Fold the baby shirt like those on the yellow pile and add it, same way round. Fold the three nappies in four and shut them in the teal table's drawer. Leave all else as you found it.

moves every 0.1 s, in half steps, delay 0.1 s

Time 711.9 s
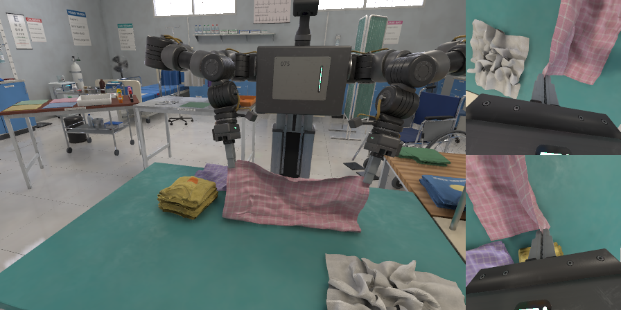C522 R499582429513594469472474408002e440501482 L589582405473594480524526594002e665502435

R485500448e512500489 L485500448496498501500
R485506448496500501500e510506489 L487506448496498501500
R485506448496500501500 L487506448496500501500
R486508452496500501500 L488508452496500501500
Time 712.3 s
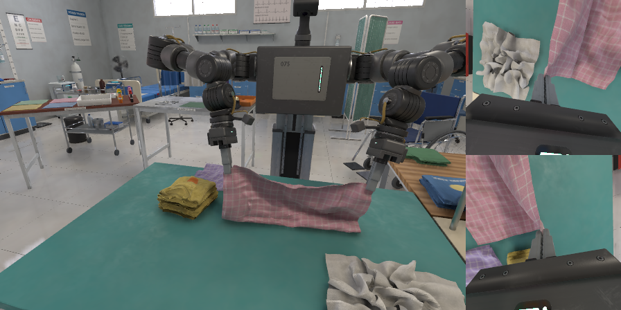C522 R496582419512594467472472408002e442502480 L586582395473594478523528593002e660502433

R487508458496502501500 L487508458496500501500
R492508467496500501500 L490508468496500501500
R494506475 L494506475
R497504486498500500500 L497502486
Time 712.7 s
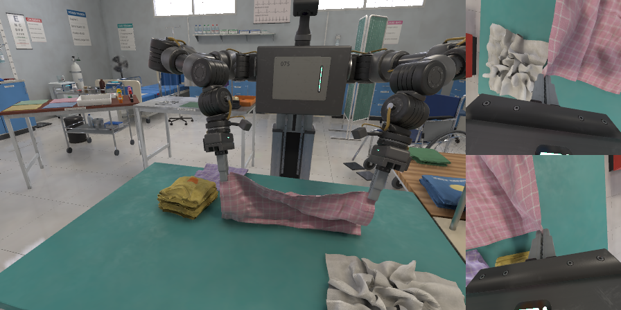C522 R494584411512593466471470409002e444503477 L584584387472593477522530593002e656504432

hold
hold
hold
L500500500
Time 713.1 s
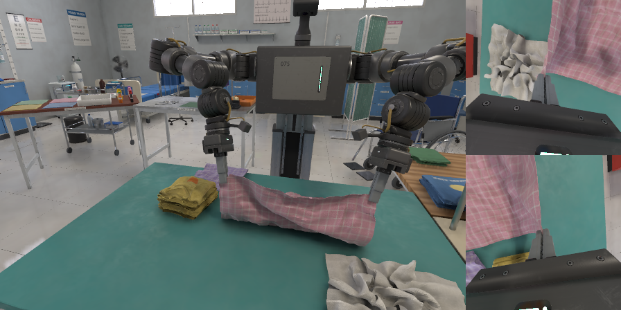C522 R494584410511593465471469409002e445504477 L584584386472593476523530593002e655504431

hold
hold
hold
hold
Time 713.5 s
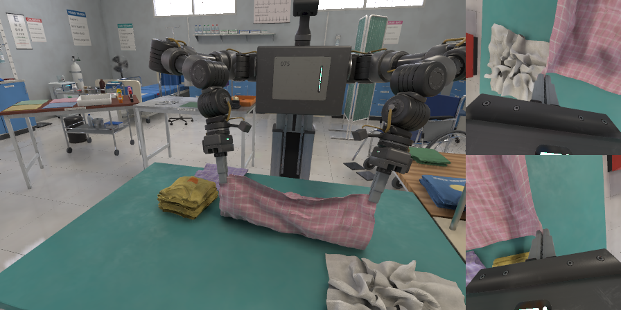C522 R494584410511593465471469409002e445504477 L584584386472593476522530593002e655504431

hold
hold
hold
hold
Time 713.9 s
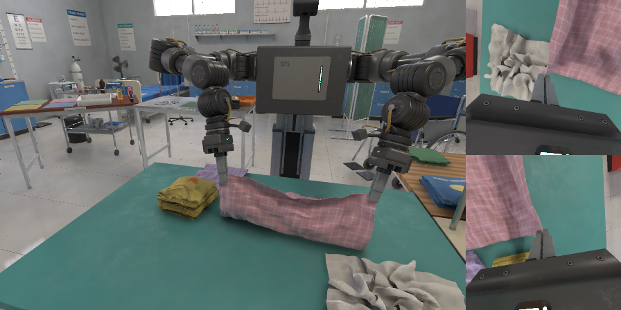C522 R494584410511593465471469409002e445504477 L584584386472593476522530593002e655504431

hold
hold
hold
hold
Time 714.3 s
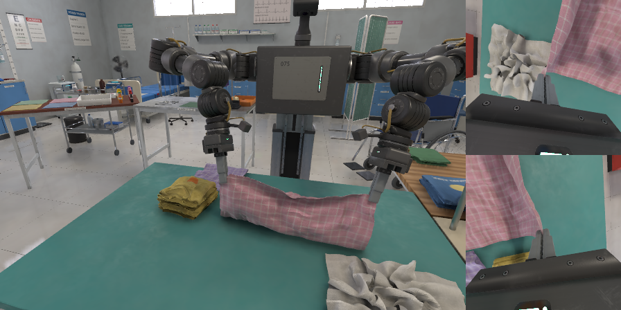C522 R494584410511593465471469409002e445504477 L584584386472593476522530593002e655504431

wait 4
R502496508 L502498508
R504494517 L506496515
R507492529498500500500 L508492525498500500500
R509492537 L510492531
R511492543498500500500 L513492536496500501500
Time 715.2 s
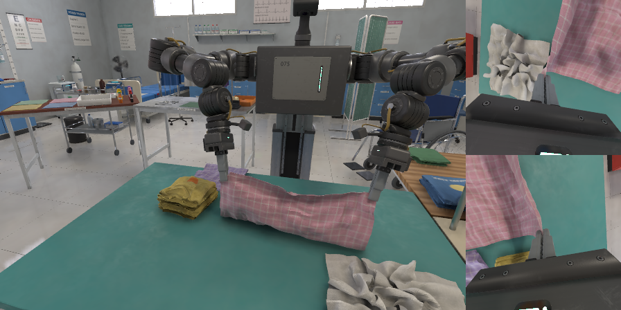C522 R494583412511593465471469409002e444503478 L584584388472593476522531593002e657504432

R511494545498500500500 L514494538
R512496547496500501500 L512494540496500501500
R512496548496500501500 L512496540496500501500
R512498547494500501500e489492513 L510498541497500503500
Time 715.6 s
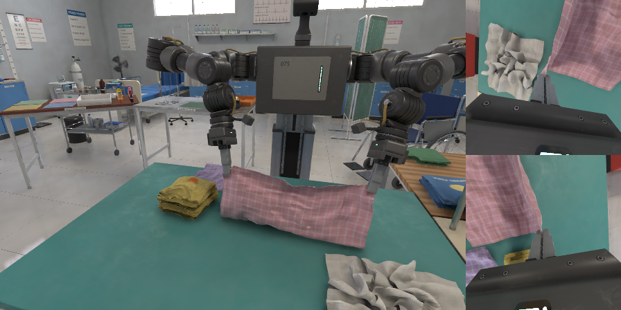C522 R496582421511592463471467410002e441503481 L587583395472592474522533592002e662503434

R512502547494500500500e489494513 L513500542495500505500
R514506546494500500500 L511504545496500507500
R514508548491500498500 L513508544494500508500
R515510550491500498500 L512512547494500508500
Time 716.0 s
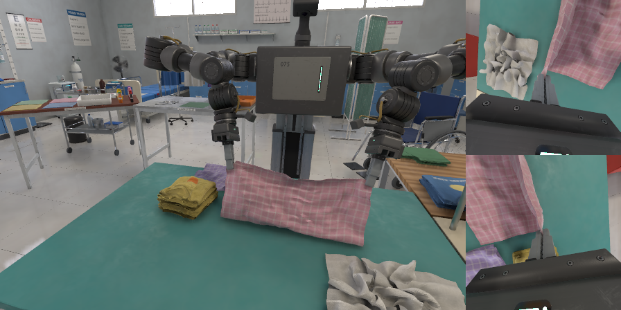C522 R499582429511591459471464411002e439502483 L589582403469591471521536591002e668504436

R512512548491500498500 L514514546492500510500e537512515
R514514546492500500500 L514514546494500508500e537514515
R514516546492502500500 L514516546494500508500e530516513
R514520546492502502500 L511520545495500505500
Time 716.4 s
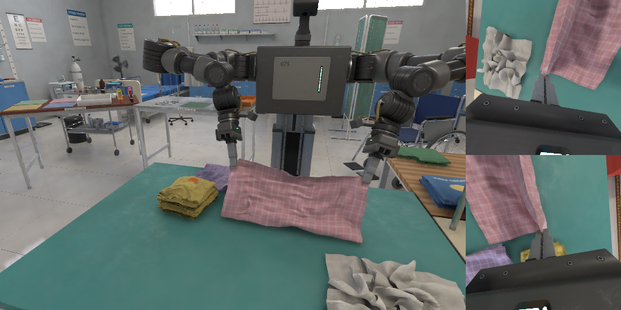C522 R501584438511588454471459414002e437504485 L591585412464587467519541589002e675507438

R512524547494500501500 L513524542495500503500
R511530545496500501500 L513530542496500501500
R513534542496500501500 L511534543496500501500
R513540542 L510538541496498501500
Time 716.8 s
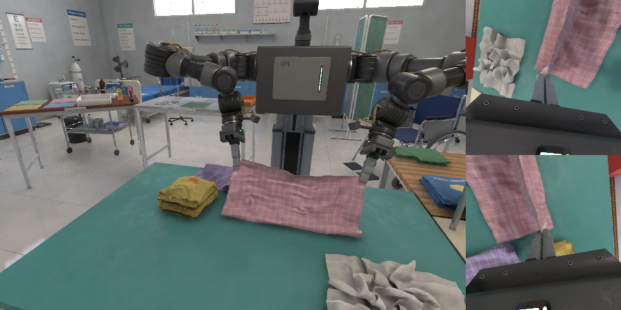C522 R503589447510586450471455416002e439507482 L594589420462585464518545588002e679511440

R512542540496500501500 L512542538496498501500
R510544539 L511544536496500501500
R509544535496500501500 L509546535496500501500
R508548533 L508548531
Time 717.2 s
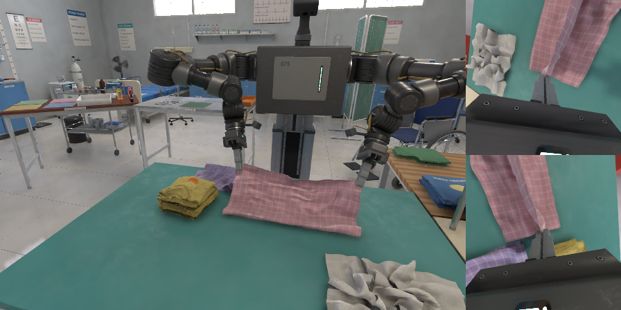C522 R506596454510585449471453417002e443513478 L596597427462584462517547587002e681518441

R507554529496502501500 L507552529498500500500
R507558527 L508556525498500500500
R508556523 L508556523496500501500
R505548519498500500500 L507550519e515548519
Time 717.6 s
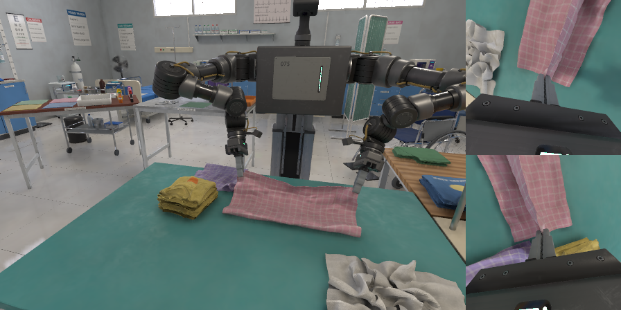C522 R507606460509584447470451418002e447523474 L597606433462584461517548586002e682528442

R503536514 L504536516e510536516
R500522508 L500520508
hold
L500502500
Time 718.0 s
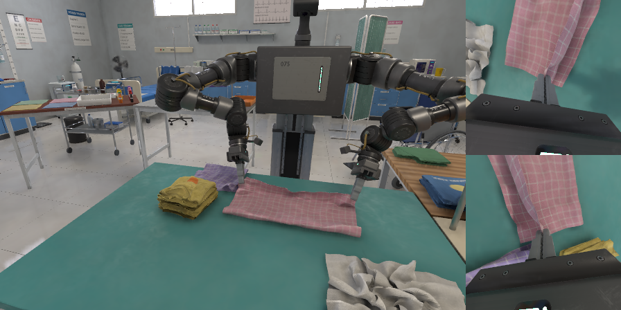C522 R508614463509584446471451418002e447533476 L598614436461583460517549585002e685536445

hold
hold
hold
hold
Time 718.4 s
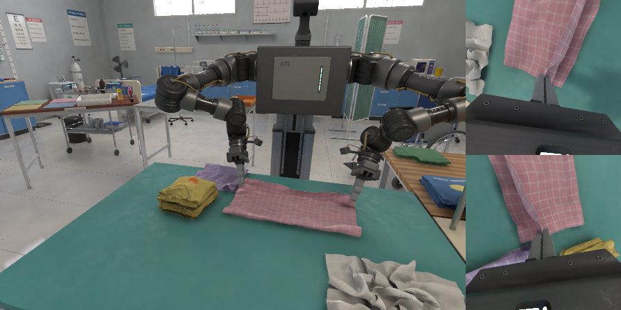C522 R508614463509584446471451418002e446534477 L598614436461583460517549586002e685536446

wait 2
R499490494502500500500 L499490494502500500500
R499478488504500499500 L497478488504500499500
R497466478506498499500 L493464479506500499500
R493458473508498498500e478444512 L491458471508500498500
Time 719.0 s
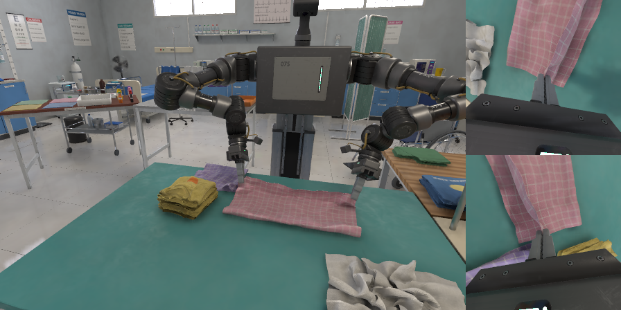C522 R508611462509585448470452417002e445531477 L598612434462584461517548586002e684534445

R490452468508500498500 L489452466507502496500
R491448463508500498500 L488450462509502496500
R490450461510500498500 L488448460507502496500
R489452457510498498500 L487450456508500498500
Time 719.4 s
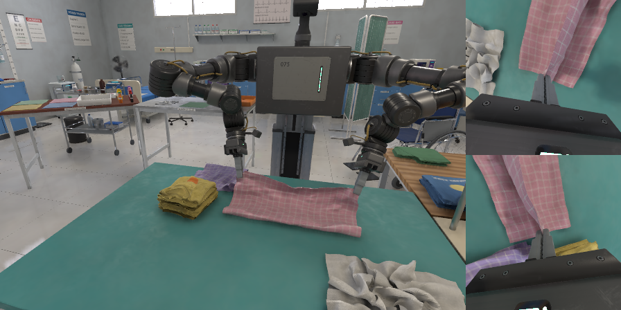C522 R506603455511587452470457415002e442521479 L596603428463586466519543589002e681524441

R487454456508498498500 L486454454508500498500
R486454454506498499500 L485456450506500499500e481454488
R485454450506500499500 L484456444505500497500
R484454446 L483456440505500495500
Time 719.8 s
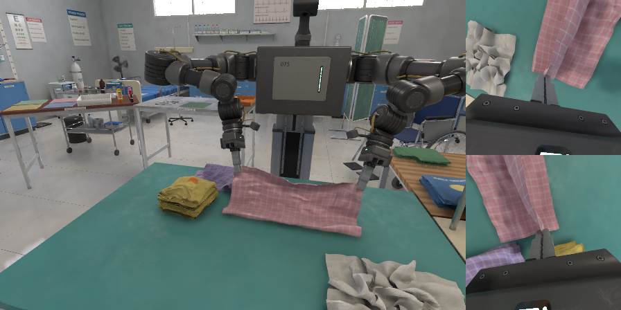C522 R504594447512589457471462412002e438513483 L593595419464588470519538590002e677515439

R483456442504500501500 L480456437
R481462443504500501500 L480462437503500495500
R481468443506500500500 L482468436503500495500
R481476443 L482474438503500495500
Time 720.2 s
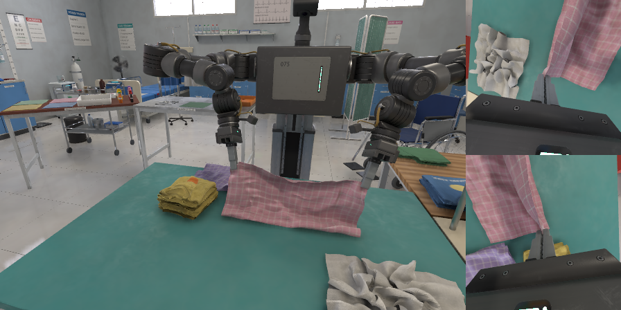C522 R501586437512591460471465411002e437507484 L590587408467590473521535591002e672508437

R481484443504500501500e510488491 L480480439
R481490443e514490488 L480486439501500496500
R481492441502500501500e517488485 L479490435503500495500
R480494439502500501500e515494486 L479492435503500495500
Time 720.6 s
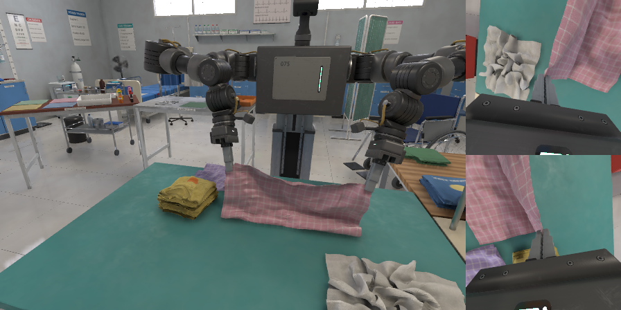C522 R497583426512592463471467410002e438504483 L586583396469592474522533592002e665505434

R479496441504500501500 L480492439
R481498449 L480494447501500496500
R486498462 L486496460
R492498475 L489496474
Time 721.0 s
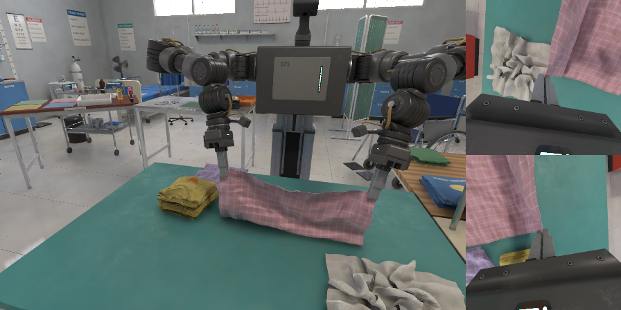C522 R494583415512593465471469409002e442504480 L582582385472593476522531593002e655504432

R499500494 L498498492
R503502512 L502502510499500502500
R509504529496500501500 L509506527497500503500
R511506536 L512508538497500503500e535502508
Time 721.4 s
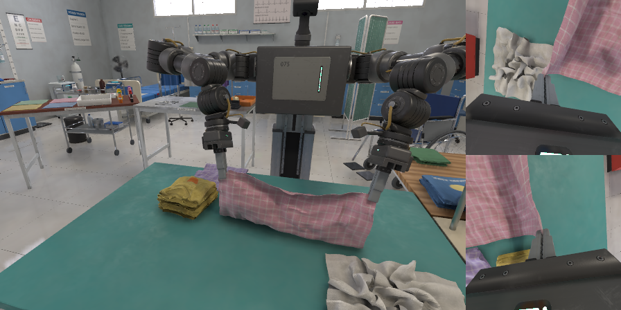C522 R493583414511593464471469409002e442504479 L582582384471593476522531592002e653504431

R510506531 L510504531e529498507
Le511496503
L500500502
hold
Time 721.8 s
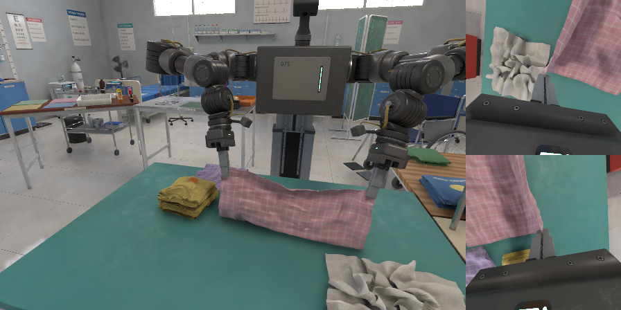C522 R495584419511592463472467410002e440505481 L583583389471592474522533592002e657504432

hold
hold
hold
R500498502 L500500502
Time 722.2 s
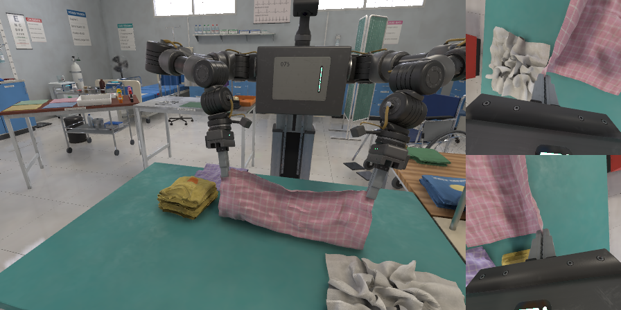C522 R495584419511592463472467410002e440505481 L583583388471592474522533592002e657504432

R500498500
hold
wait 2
R501500504 L501500504
R507504521496500499500 L507504521497500503500
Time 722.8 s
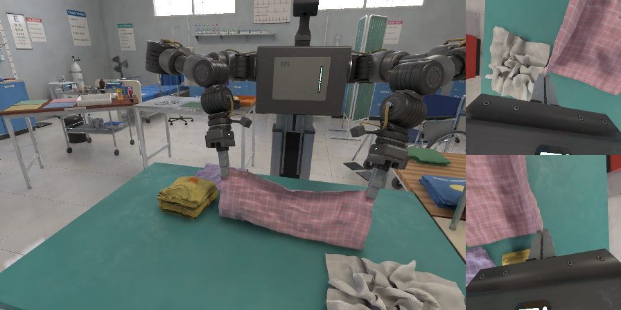C522 R495584419511592463472467410002e440505481 L583583389471592474522533592002e657504432

R512510540494500500500 L513510542495500505500
R516516556494500500500 L518514553495500505500
R516516556494500500500 L516516556495500505500
R515522552494500500500 L515520550495500505500
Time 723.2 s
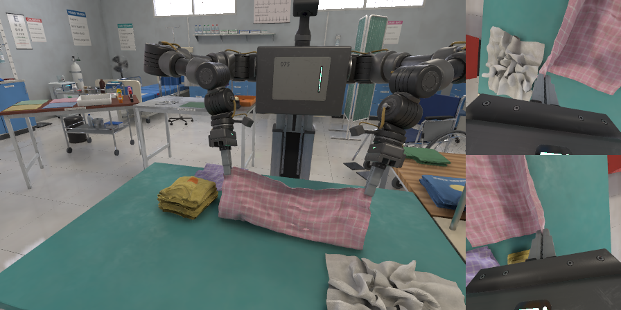C522 R497585426511591460471464411002e438506483 L586585396468591472521536591002e663506433

R514526546494500500500 L514528548495500505500
R513532544494502500500e495518503 L516534546495500505500
R513536544494502500500e498522499 L516538548495500505500
R513538544492500502500e501526496 L516540548493500506500
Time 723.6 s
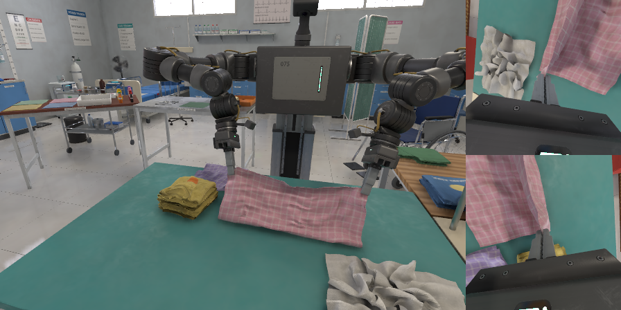C522 R499591435511589456471461413002e436510485 L588590405465588469520539590002e670511436

R514542546492500502500 L516544546493500506500e530532511
R513542544494500500500 L514544546495500503500e525532508
R512540540494500500500 L513540544495498503500
R512538538494500501500 L513538544495498503500
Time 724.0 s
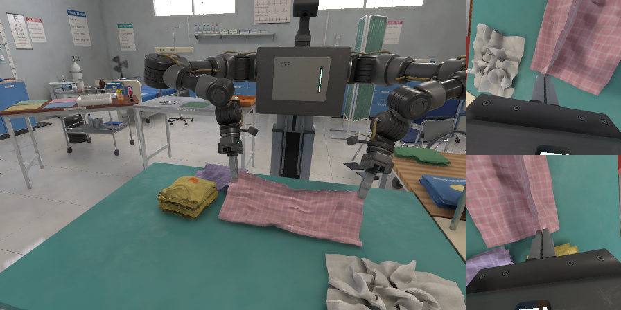C522 R502598443511587452471457415002e436515484 L591598413463586465518543588002e675517438

R512538540494500501500 L513540542494500501500
R512536540494502501500 L515538542494500501500
R512536538 L513538542494500501500
R511536536496500501500 L513536542
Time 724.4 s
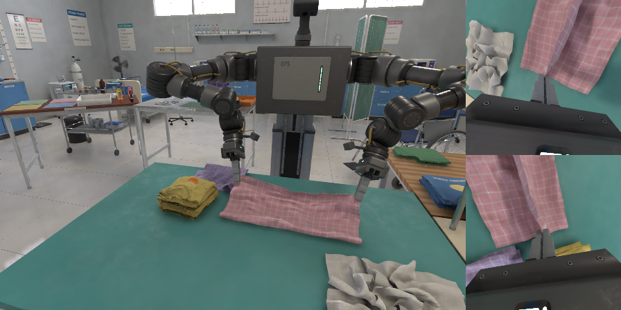C522 R504605450510585448471453417002e438523483 L594605421462584462517547587002e679524440

R511534536496500501500 L512534538496500501500
R510530532 L511532536
R512528530 L511530534
R509528529 L511528534498498500500
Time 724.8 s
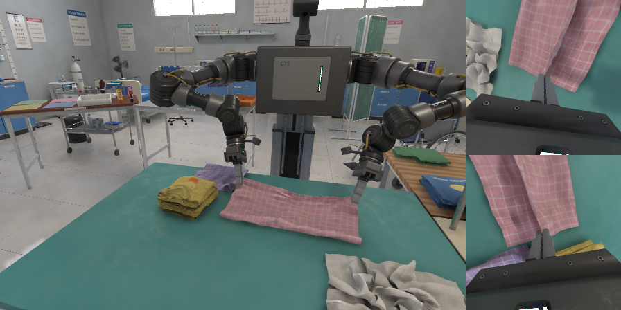C522 R506611457509584447471451418002e440530481 L596612428462583460517549586002e682531443

R509526527498500500500 L510526532
R506524525 L510524531e514524513
R508522525 L509522529e514520513
R507518519 L508518523
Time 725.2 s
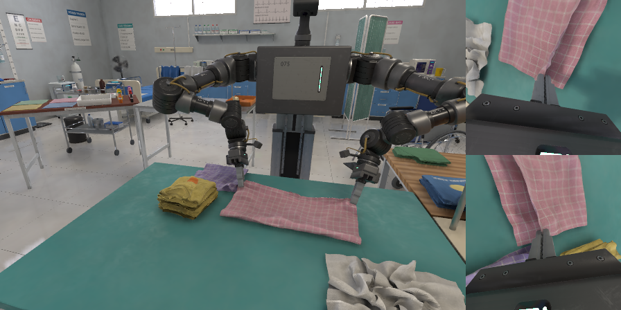C522 R508616462509584446471451418002e442536481 L598617434462583460516549586002e684537445

R506514515 L506514517
hold
hold
hold
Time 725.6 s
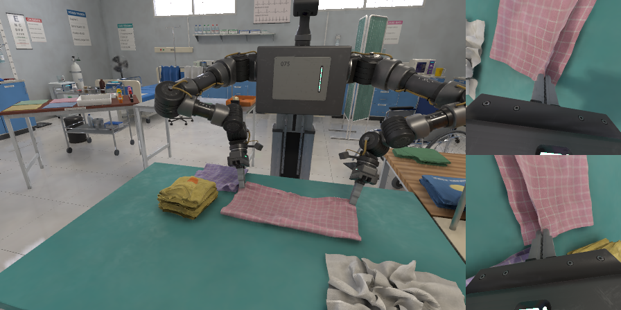C522 R509619464509584446471451418002e444539481 L599619437462583460516549586002e686539447

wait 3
R498500499 L498500500
L498500499
hold
hold
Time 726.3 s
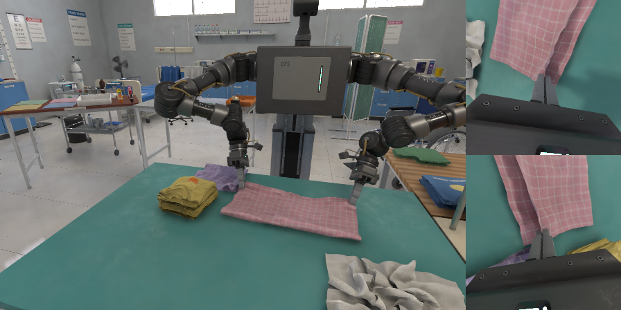C522 R508619464509584446471451418002e443539482 L598619437462583460516549586002e686539447

hold
R503502505 L503502503
R504506509 L504504507
R505508513 L505508511
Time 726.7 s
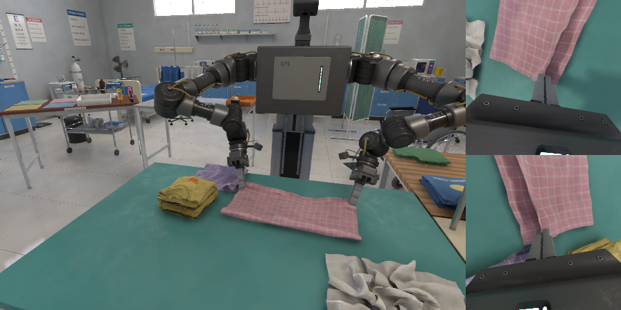C522 R509619464509584446471451418002e443540481 L599619437462583460516549586002e686539447

R506508515 L503508512
R506508515 L502508510
R505506511500500500510 L502504508500500500510
R501504506500500500505 L501502506500500500506
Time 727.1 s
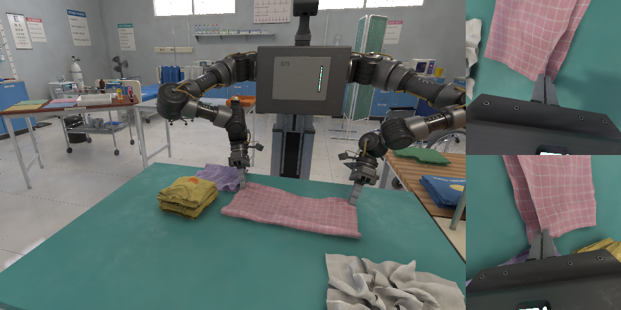C522 R510620467509584446471450418002e446540479 L599621439462583459516549586002e687541448

R501500504500500500505 L501500504500502500509
R499498502 L500498502
R500496502500500502511 L500496502500500500510
R501496504 L501496504
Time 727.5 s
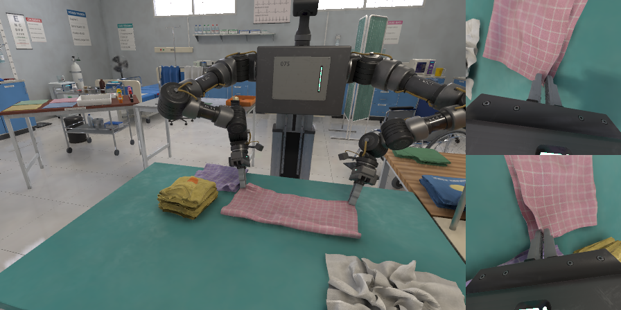C522 R510620468509584446471451418012e448540477 L599621440461583460517549585015e687542449

R504498507502500501503 L502498508500500500503
R508500515e575462444 L505498513502500500500
R504498517504500501503e609450433 L504498517503500497503
R505498521504500501500e636446426 L505498519503500495500
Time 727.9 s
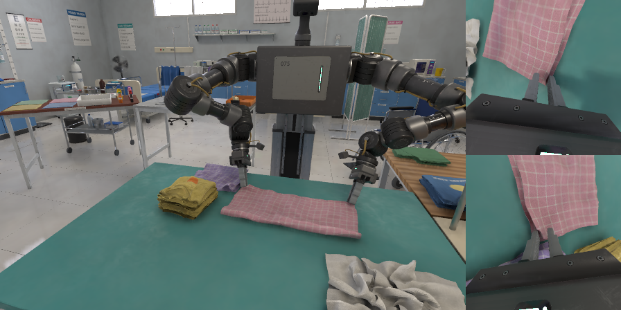C522 R511620470509584447471451418021e458534468 L600620441462583460517549586022e688542449

R502498518507500502503e640452440 L505500519503500495503
R501496514507500502500e606466463 L504496517505500495500
R499494513507502504504e559476481 L502494516507500494503
R494490510511502503500e484464502 L497486513511500493500e459458467
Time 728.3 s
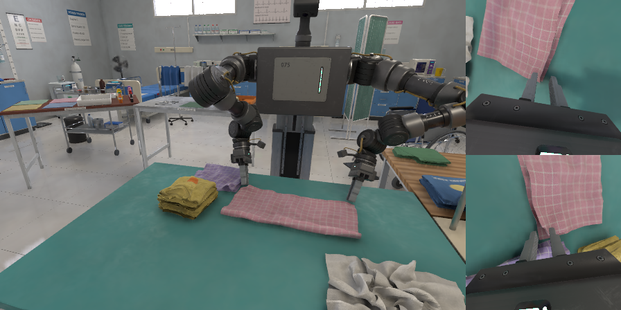C522 R511619473508586450472454416028e481525457 L601620445464586462518546587028e684540446

R500480506517500502500e429442520 L497478511514500490503
R505472503524498498500e412412528 L498470509519502485500
R511458501530496495504e423394532 L499460504522502482500
R511460501527496493500e439414530 L501462504523502484500
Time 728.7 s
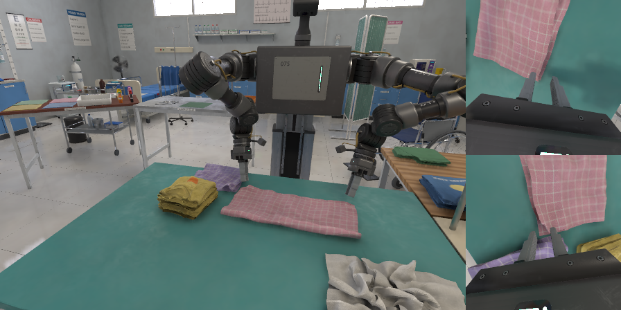C522 R511616474507591460472464411032e474516459 L600616447470591471522536591031e675530439

R511464503523498494500e448440530 L503468505521500486500
R507478502e468472519 L501480504
L499490502505500497503
hold
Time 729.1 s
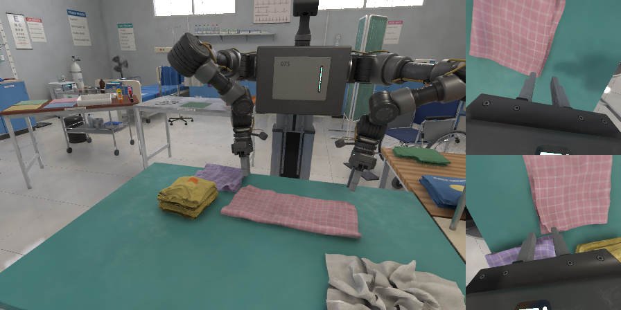C522 R513610474510596472472476407032e466503464 L601610448477595481524524594031e667518434

hold
hold
L500500500
hold
hold
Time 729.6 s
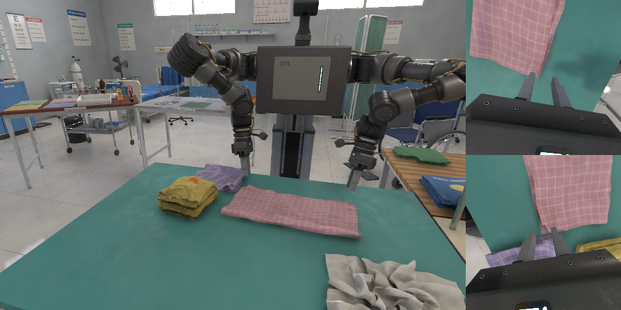C522 R513610474510596472472476407032e465503464 L601610448477595482524524594034e666517434

R501494489502500500500e482500509 L496498501503500497500
R500488477506498499500e464500519 L490494501505500497500
R500484461508498500500e451498527 L480490501507502496500
R502484450510498499500e457502525 L472490503509502496503
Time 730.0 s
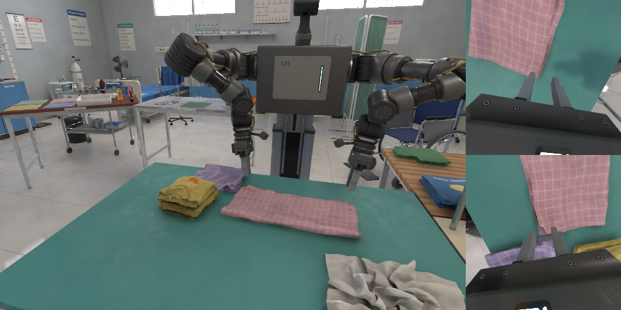C522 R513609472510596474472478407032e462503465 L600610448478596484524522595034e665516433

R506484441510500499500e460510522 L468490504509502496500
R511486437512500499500e473508515 L464492505509504496500
R515492436512500499500e496504501 L460494506509504496500
R520496431510500499500e516496490 L454496507507504496503
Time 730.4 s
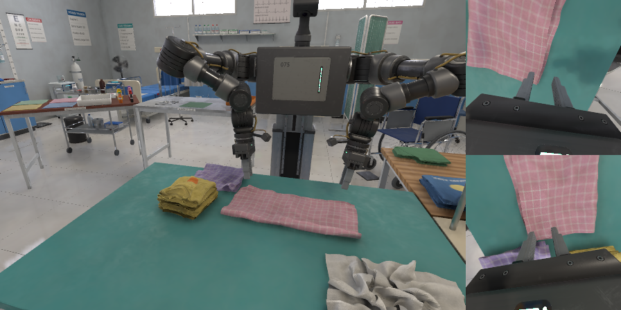C522 R514606461511598482472485405032e455504469 L593608448480598490527515595037e657513431

R530502422510500499500e532498480 L447500509505502497500
R538506412512502499500e550504471 L439506511505502497500
R546506406512502499500e562506466 L429506512505502497500
R553506400512504499500e573508463 L425506515505502497503
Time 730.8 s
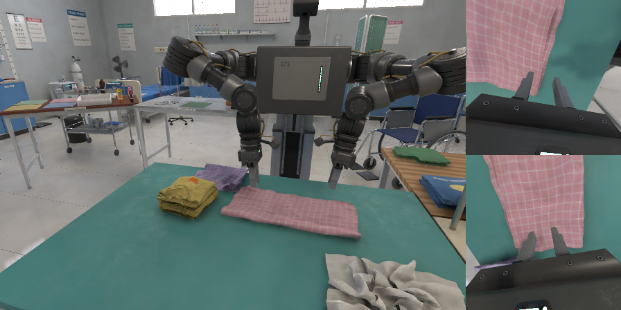C522 R520606446511599489472493404032e460504466 L583608450483598494529511595040e645512429

R558508401512504499500e583512462 L424508517503502497500
R558508405510504499500 L425506515503504497500
R557510414508504500500 L429508514
R551512423508504500500 L437510512503502497500
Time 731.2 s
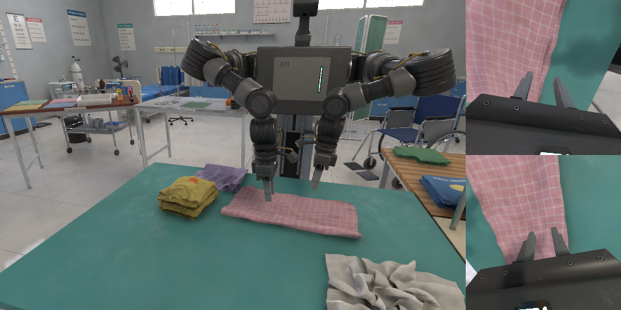C522 R530608428512599497470501405032e475506459 L569610453485599497531508595043e629513428

R542512438507502502500 L449512511
R536514454 L460512506501500496500
R529516468503500503500 L472516505500500494500
R525518475 L478522503500500492500
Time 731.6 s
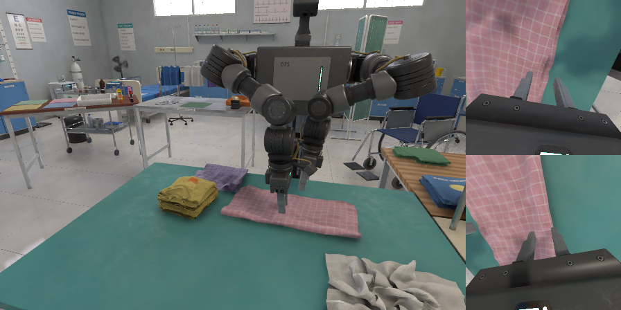C522 R538610417511599501469505405032e491510455 L560612454487599498531506595043e618516430

R520520481503500503500 L486522501500500492500
R516522483 L490518501500500494500
R514520488501500504500 L494510501
R511516493
